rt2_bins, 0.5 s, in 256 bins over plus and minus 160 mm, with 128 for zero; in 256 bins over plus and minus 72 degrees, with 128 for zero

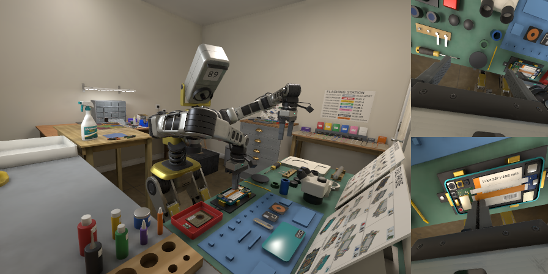R 316 -15 40, 0 0 -100, -3 -100 0, 3. L 419 228 257, 0 0 -100, 0 -100 0, 110. Base. Camera 707 -707 430, -63 75 -22, 76 65 6

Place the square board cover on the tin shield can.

0 195 110 137 128 128 128 124 128 128 128 128 128 128 0 128 128 128
